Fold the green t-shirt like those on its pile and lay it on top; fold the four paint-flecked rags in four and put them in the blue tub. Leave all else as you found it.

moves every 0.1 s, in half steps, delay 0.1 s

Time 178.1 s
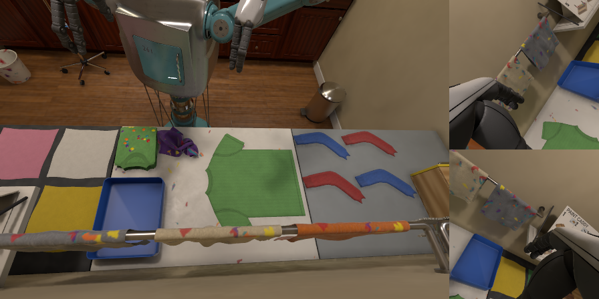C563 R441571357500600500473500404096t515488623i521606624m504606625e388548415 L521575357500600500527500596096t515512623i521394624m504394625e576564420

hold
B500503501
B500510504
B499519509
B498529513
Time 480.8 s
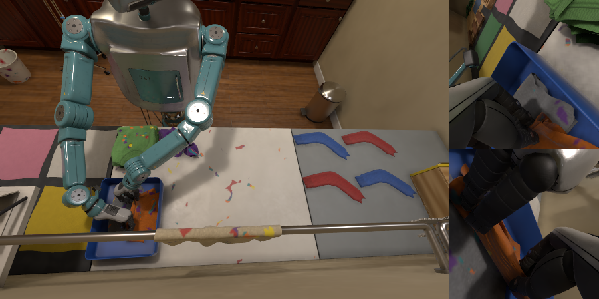C563 R430712270513587452599484499000t516536625i521551626m506551627e385653357 L429713299519594473598484514001t514466625i521450625m504449626e495645358

R498500498t503532485i498482491m499488493 L496502500t504468486i498519490m500509494
R492502498t501515494i499498498m499501497 L492504500t502485494i499503497m500498498
R490504500500500502500t500495499i500513500m499511498 L490504500500498502500t501503499i500487500m500487500e490512506
R488504500t500488500i500517501m501517499 L488504500t501509500i500483500m501487499e492514506
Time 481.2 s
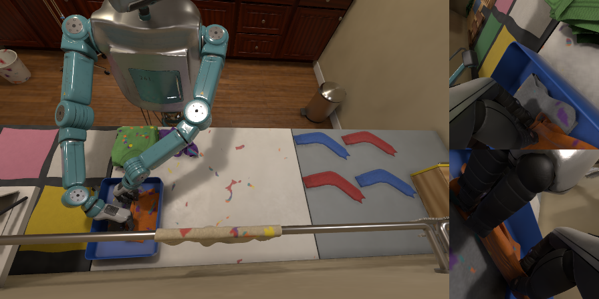C563 R429713270513587452599485499001t516539624i521555625m504554625e386653356 L428714299519595473598485515004t514464624i521447625m504444625e494646359

R486504500502500502500t499484501i500516500m501517500 L488504500500498502500t501513501i500482500m501485500e490510504
R484504499502500504500t499490500i500508499m500509500 L486502500i500489500m500492500e488504504
R486500500t500497500i500502499 L486500500498500504500t500503500i500497500e488502502
R488500502500500504500m500499500 L486500500m500500501
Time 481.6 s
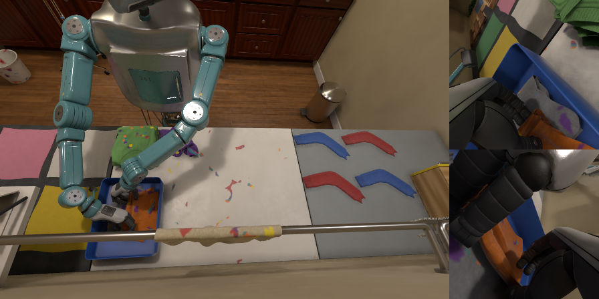C563 R426713270511588453599487499029t515525624i521569625m504569625e385653356 L425714299517595473598487515031t515476624i521430625m504431625e491647359

R488500500 L488498500500500504500m500501500
R488500500500500502500i500499500 L488498500
R490498500500500502500 L490498498500500502500
R490496500500500504500 L490496500500500502500
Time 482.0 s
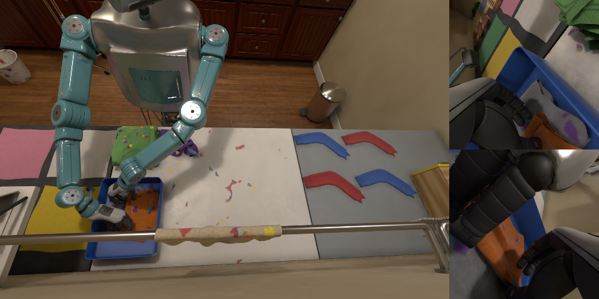C563 R423713270509588453599489499028t515525624i521568625m504568625e383653356 L422714298515595473598489515029t515475624i521431625m504432625e489647360

R490486500500502504500 L490486500498498504500
R490476500500504504500 L490472500498496504500
R492468504 L492464502
R496462506 L496460506500498502500
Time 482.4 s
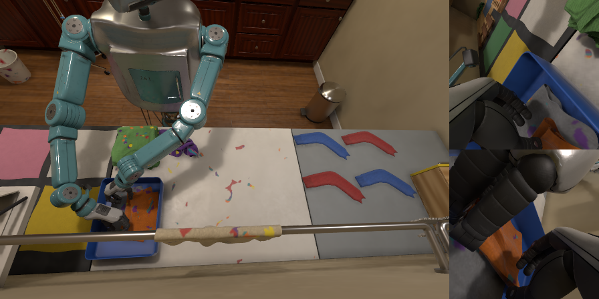C563 R421710270506588453600491497028t515525624i521568625m504568625e378653357 L420710299514595472598491517029t515475624i521431625m504432625e490646360

R500458508 L500458510
R504456512e460484503 L504456512
R506456514 L506456514
R507460518 L509460516
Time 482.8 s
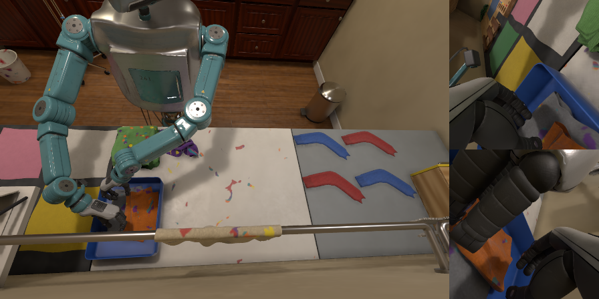C563 R422700272506588453600492497028t515525624i521568625m504568625e368650358 L421700301513595472598491518029t515475624i521431625m504432625e496641357

R513464520 L511462518
R517466521 L515466521
R519468519 L519470521
R517474519 L519476519
